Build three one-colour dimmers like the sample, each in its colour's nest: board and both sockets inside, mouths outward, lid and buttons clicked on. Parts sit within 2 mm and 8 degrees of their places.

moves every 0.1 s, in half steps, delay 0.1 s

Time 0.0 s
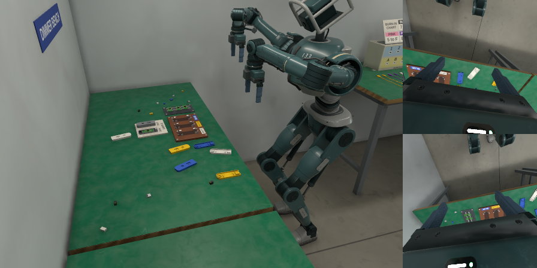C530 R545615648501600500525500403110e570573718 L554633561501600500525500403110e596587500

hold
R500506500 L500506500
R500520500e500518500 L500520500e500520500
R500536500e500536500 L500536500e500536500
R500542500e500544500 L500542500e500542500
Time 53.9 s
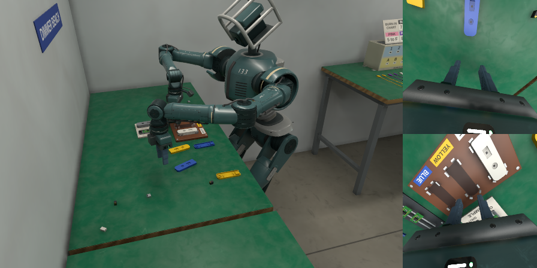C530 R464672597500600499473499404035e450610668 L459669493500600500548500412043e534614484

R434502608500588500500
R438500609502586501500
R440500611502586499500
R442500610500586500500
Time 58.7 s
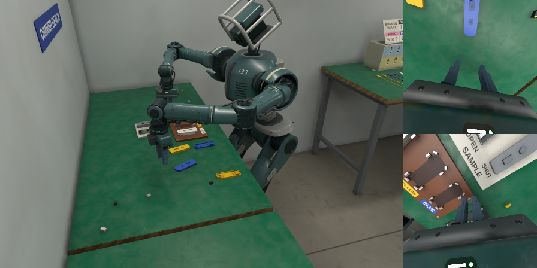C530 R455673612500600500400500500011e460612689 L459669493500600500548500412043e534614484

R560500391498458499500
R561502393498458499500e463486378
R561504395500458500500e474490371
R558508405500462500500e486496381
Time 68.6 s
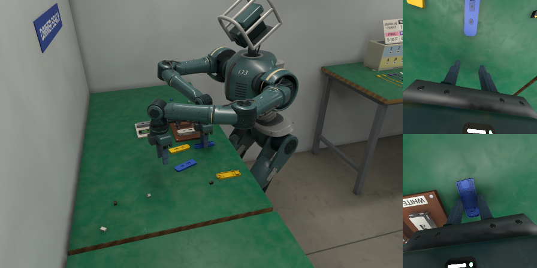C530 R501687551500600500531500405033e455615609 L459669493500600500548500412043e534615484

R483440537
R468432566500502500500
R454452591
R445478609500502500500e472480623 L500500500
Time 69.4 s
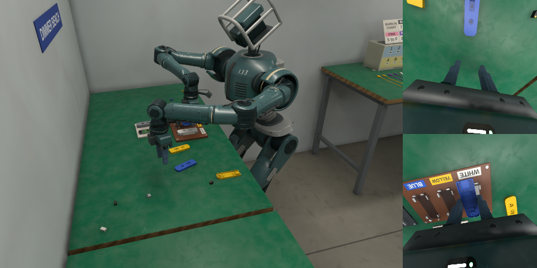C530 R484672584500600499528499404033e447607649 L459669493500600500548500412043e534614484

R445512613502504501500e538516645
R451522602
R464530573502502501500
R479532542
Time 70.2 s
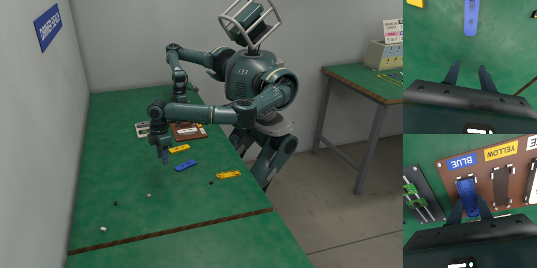C530 R470679613500600500526500403033e458614687 L459669493500600500548500412043e534614484

R500506500
R501512498
R501514498
R500512500
R500512500
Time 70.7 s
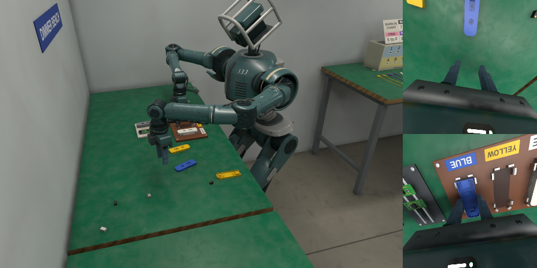C530 R470681613500600500526500403033e458614686 L459669493500600500548500412043e534614484

R500514500
R500512500
R500510500
hold
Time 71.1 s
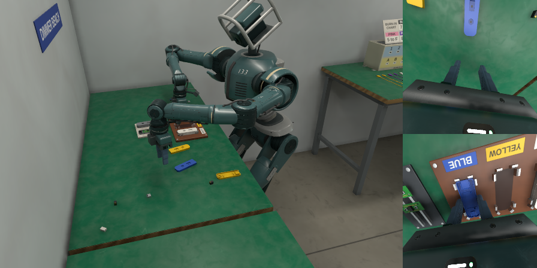C530 R470684613500600500526500403033e457616686 L459669493500600500548500412043e534614484

hold
R500502500500500500510
R500500500
hold
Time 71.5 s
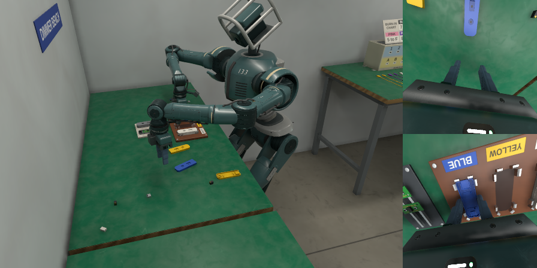C530 R470684613500600500526500403038e457616686 L459669493500600500548500412043e534614484

hold
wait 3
R500490500
R500476500
R500460500
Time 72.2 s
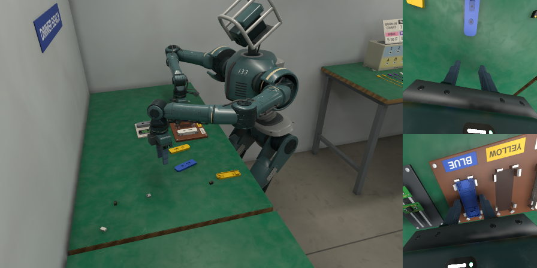C530 R470684613500600500526500403043e457615686 L459669493500600500548500412043e534614484

R500450500
R500456500
R500470500
R500486500
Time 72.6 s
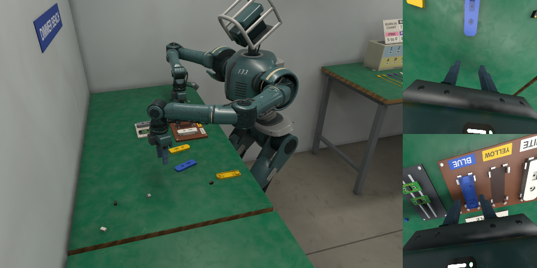C530 R470674613499600500526500403043e458612687 L459669493500600500548500412043e534614484

R500496500
hold
hold
B500500497
B498500487
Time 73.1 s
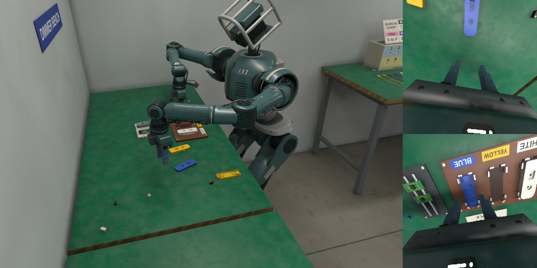C530 R470672613500600500526500403043e458612687 L459669493500600500548500412043e534614484

B496500473
B494500459
B493499447
B492499439
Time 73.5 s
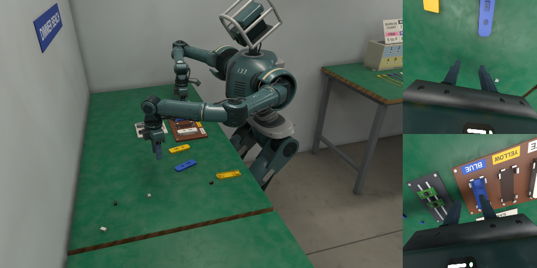C530 R473672623500600500517500401043e466612696 L451669505500600500540500408043e526614487

B491500433
B490500429
B490500429
B491500431
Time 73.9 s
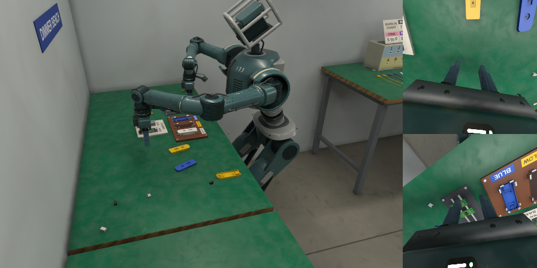C530 R483672643500600500496500400043e491612715 L437669532500600500519500402043e507614499

B492500436
B493500445
B494500455
B495499468
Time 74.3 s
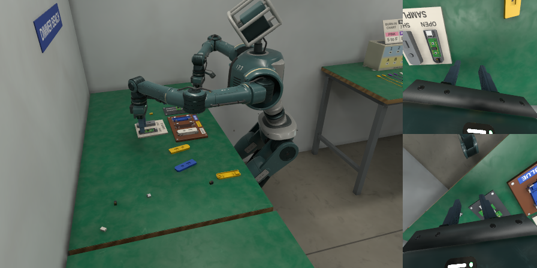C530 R495672659500600500477500403043e518612729 L429669559500600500501500400043e491614514

B497499481
hold
hold
hold
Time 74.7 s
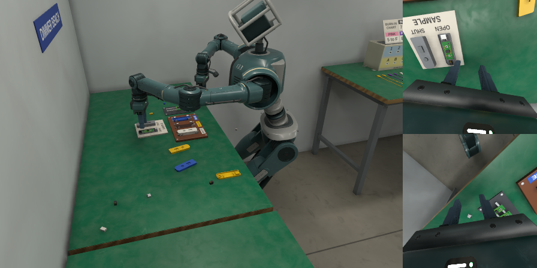C530 R499672663500600500473500404043e527612733 L428669566500600500496500400043e487614519

hold
hold
hold
R489500495500512500497 L499500489500498500500
R476500489500526500497 L499500477500496500500
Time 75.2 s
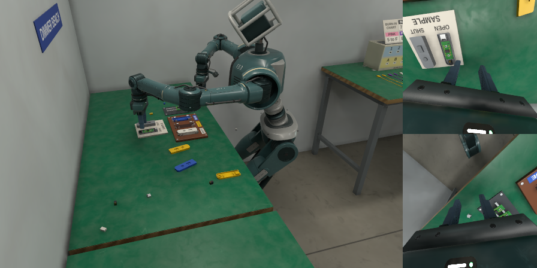C530 R498672663500600500471500404042e527612732 L428669565500600500496500400043e487614519

R458500481500546500500 L500500458500492500500
R440500476500564500500 L499500448500488500500
R433502472500572500500 L499500456500490500500
R432506469499574502500e449494462 L498500470500494500500
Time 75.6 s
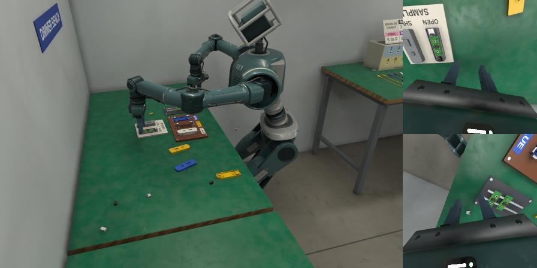C530 R488672658500600501437501422040e519611728 L428669556500600500503500400043e489614514

R435514472498574501500e455496462 L500500485
R441520474498570501500e462498466
R459524484499552502500e472508475
R478520491499534502500e485512487
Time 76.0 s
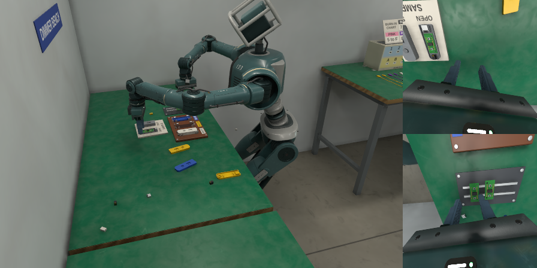C530 R475676652500600500406500465040e509610720 L428669553500600500505500400043e490615512

R492514498499516502500e497504497 L500500500
R498504499500504500500e500498500
hold
hold
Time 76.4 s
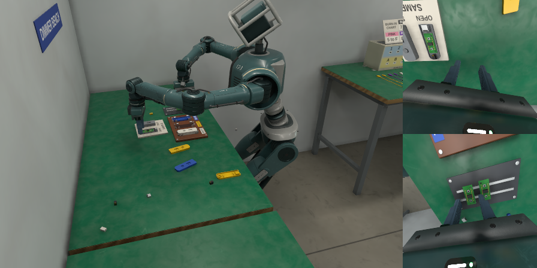C530 R473678651500600500403500476040e507612718 L428668553500600500505500400043e490615512

hold
R502512499500500500483
R502522499
R500522500
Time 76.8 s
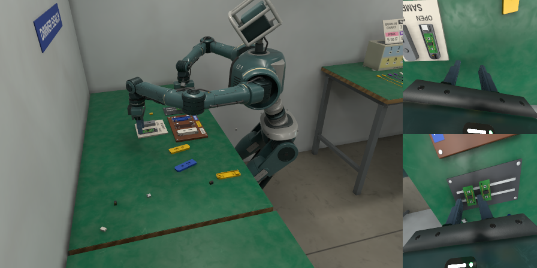C530 R473680651500600500403500476029e507612718 L428669553500600500505500400043e490614512

R498516499
R500512500
R500510500
hold
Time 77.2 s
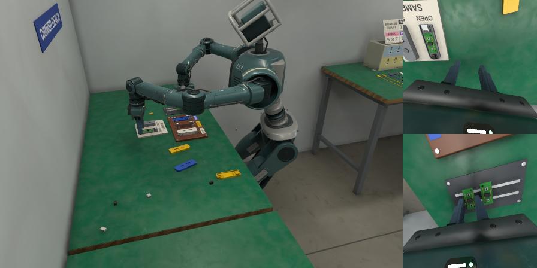C530 R473683651500600500403500476023e506614717 L428669553500600500505500400043e490614512

hold
R500500500499500502485
hold
R500500500500500500500
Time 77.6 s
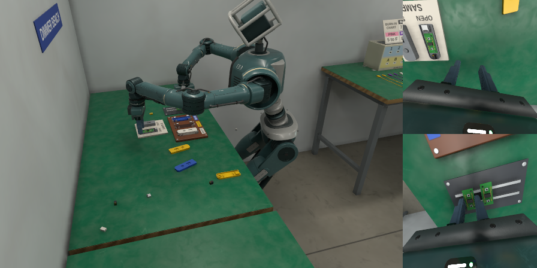C530 R473684651499600500403499476018e506614718 L428669553500600500505500400043e490614512

hold
hold
hold
R501482498500498500495
R500466492500494500500
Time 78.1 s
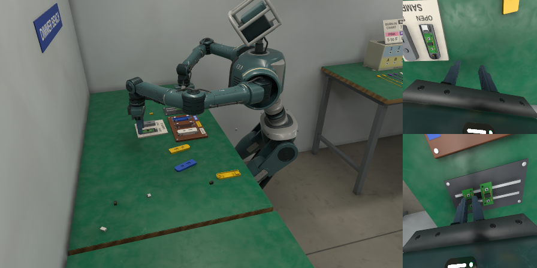C530 R473684651500600500403500476012e506614718 L428669553500600500505500400043e490614512

R499458475500476500500
R497458455500454500500
R495468440502436499500
R495482432502424499500
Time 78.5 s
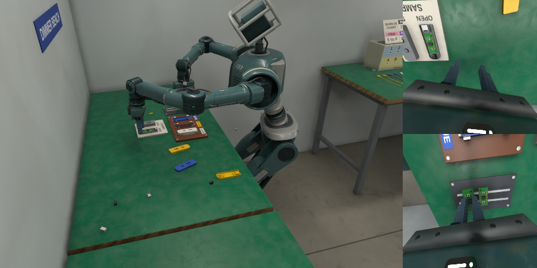C530 R473675646500600499409499458012e504611714 L428669553500600500505500400043e490614512

R495492427500418500500
R495498427500418500500e463496441
R495502427500418500500e465498435
R495506427500416500500e470504441
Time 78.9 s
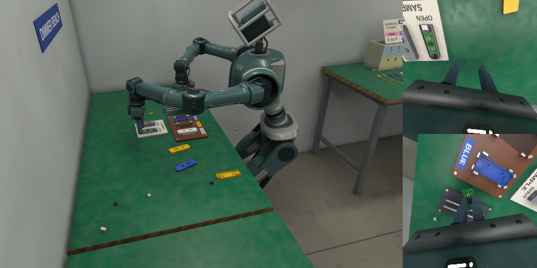C530 R472673630500600500450500414012e495610701 L428668553500600500505500400043e490614512

R495516432500418500500e472512439
R495524440500424500500
R496526459500442500500
R498522479498462499500
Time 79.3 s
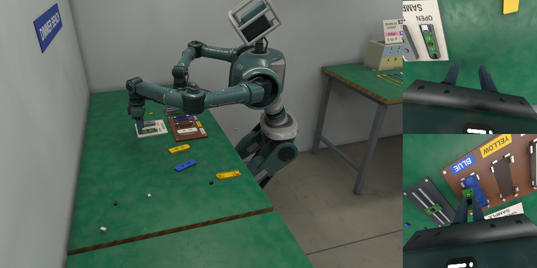C530 R470676615500600501509501400012e488612688 L428668553500600500505500400043e490614512

R500514492498482499500
hold
hold
R500500500500500500500
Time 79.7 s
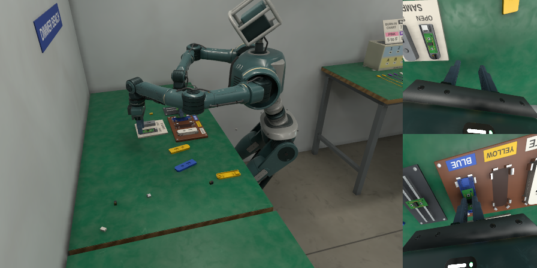C530 R470679612500600500526500404012e487614685 L428669553500600500505500400043e490614512

hold
R500504500
R500510500500498500500
R500512500
R500512500
R500510500
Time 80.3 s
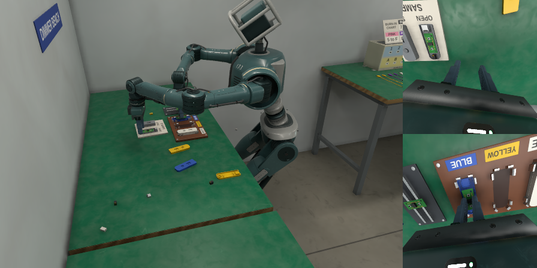C530 R470681612500600500527500404012e487615685 L428669553500600500505500400043e490614512

R500506500
R500506500
R500506500
R500504500
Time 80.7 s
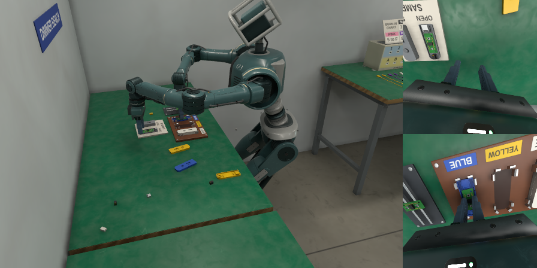C530 R470683612500600500527500404012e487616685 L428669553500600500505500400043e490614512

hold
hold
R500502500502500501510
R500500500502500501507
hold
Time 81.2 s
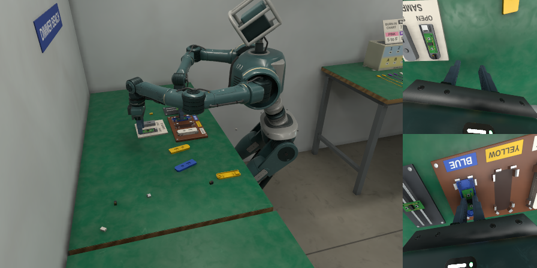C530 R470683612500600500527500404018e487616685 L428669553500600500505500400043e490614512

R500500500
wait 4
R499482502
R500464506500504500518
R503458524499522502500
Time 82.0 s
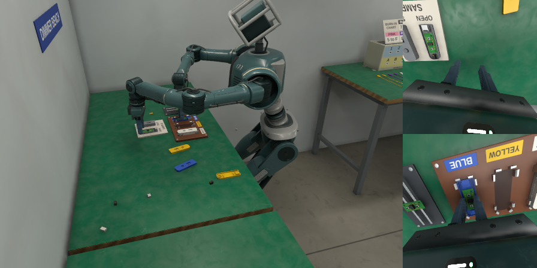C530 R470682612500600500527500404019e487615685 L428669553500600500505500400043e490614512

R505462545498542499500
R504472562498564499500
R506486571500584500500e529486563
R507494573500594500500e532486560
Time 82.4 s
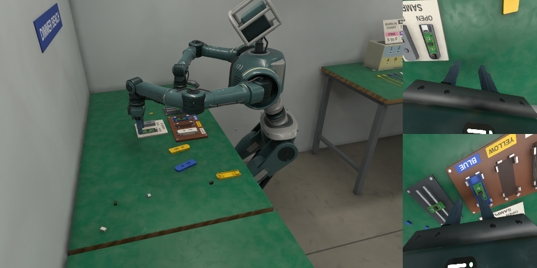C530 R471674621500600500497500400037e491611694 L428669553500600500505500400043e490614512

R509498574500596500500
R507500573500594500500
R507500573500594500500
R507500573500594500500
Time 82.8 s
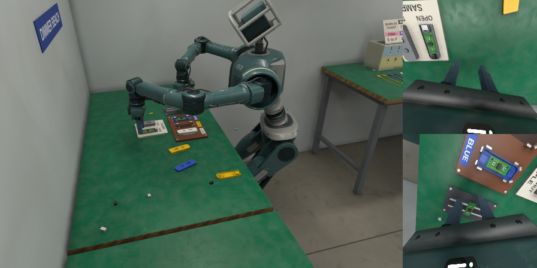C530 R473673638500600500431500427037e499609708 L428669553500600500505500400043e490614512

R507500573500596500500e549496554
R507500573500594500500
R507502575500596500500
R507508573500594500500
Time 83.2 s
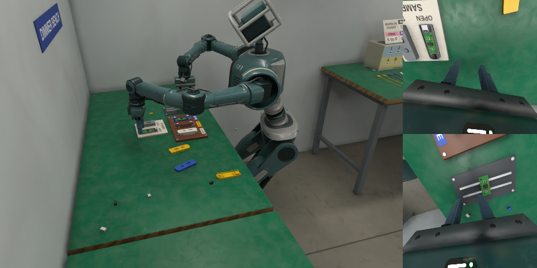C530 R474673654500600500400500491037e510609720 L428669553500600500505500400043e490615512

R507514569500594500500
R506526562500592500500e548510535
R506536556500586500500e540512527
R504532535500564500500e521510513
